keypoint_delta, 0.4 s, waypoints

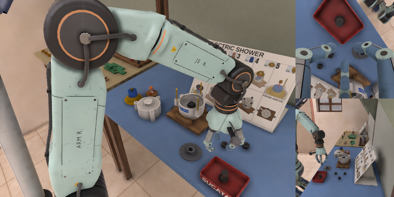R 173 512 412, 0 100 0, -87 0 50, 38, tips 0 -27 147, 24 14 147, -23 14 147. Camera 658, -6 60 80, 99 11 0

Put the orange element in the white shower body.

R463443585503500498495499503t500500499i500499499m499499499
